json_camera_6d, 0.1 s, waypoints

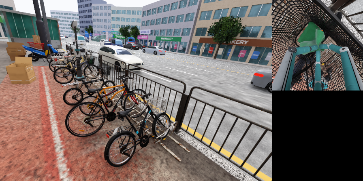R -1844 -1276 4673, -8 91 41, 77 32 -56, 3, tips 0 -3 199, 8 7 200, -8 6 200. Base. Camera 1707, 9 -92 -39
{"arm": {"position": [-1.844, -1.276, 4.673], "rotation": [0.638, -0.275, 0.719, 0.766, 0.318, -0.558], "gripper": 0.003, "thumb": [0.000, -0.003, 0.199], "index": [0.008, 0.007, 0.200], "middle": [-0.008, 0.006, 0.200]}, "base": [0.000, 0.000, 0.000]}

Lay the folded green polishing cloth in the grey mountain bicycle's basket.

{"arm": {"position": [-1.836, -1.263, 4.664], "rotation": [0.625, -0.284, 0.727, 0.777, 0.320, -0.543], "gripper": 0.012, "thumb": [0.000, 0.013, 0.193], "index": [-0.010, -0.005, 0.191], "middle": [0.010, -0.006, 0.191]}, "base": [0.000, 0.000, 0.000]}
